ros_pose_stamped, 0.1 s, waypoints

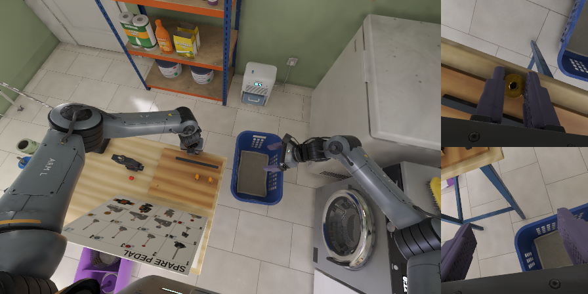R 498 -136 94, -3 65 -76, 99 -8 -11, 94. L 481 209 23, 7 8 -99, 17 -98 -7, 24. Base. Camera 214 13 845, 35 8 -93, 23 -97 0
right_pose: {position: {x: 0.4981, y: -0.1364, z: 0.0942}, orientation: {x: -0.701, y: -0.622, z: -0.219, w: 0.270}}
right_gripper: {position: 0.0940}
left_pose: {position: {x: 0.4815, y: 0.2086, z: 0.0225}, orientation: {x: -0.995, y: -0.082, z: -0.037, w: 0.039}}
left_gripper: {position: 0.0243}
base: {forward: 0.0000, left: 0.0000, turn_left: 0.000}

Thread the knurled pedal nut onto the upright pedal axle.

right_pose: {position: {x: 0.4983, y: -0.1366, z: 0.0949}, orientation: {x: -0.701, y: -0.622, z: -0.219, w: 0.270}}
left_pose: {position: {x: 0.4771, y: 0.2176, z: 0.0395}, orientation: {x: -0.995, y: -0.082, z: -0.029, w: 0.040}}
left_gripper: {position: 0.0174}
base: {forward: 0.0001, left: -0.0001, turn_left: 0.000}
